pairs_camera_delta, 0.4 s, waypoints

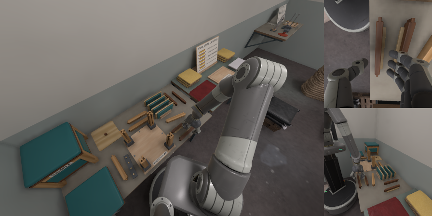R 240 171 950, 0 58 81, -65 -62 44, 54, tips 0 -39 176, 30 37 178, 0 38 178, -30 38 178. Base. Head 19 55. Camera 962, 0 -58 -82

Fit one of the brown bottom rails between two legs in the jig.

position x=+0 y=+22 z=+30 rotation rx=+0.1 ry=+0.0 rz=-0.1 grip=-27 thumb thumb_x=+0 thumb_y=+14 thumb_z=+0 index index_x=+0 index_y=-15 index_z=+0 middle middle_x=+0 middle_y=-15 middle_z=+0 ring ring_x=+0 ring_y=-15 ring_z=+0 | base forward=+0 left=+0 turn_left=+0.0
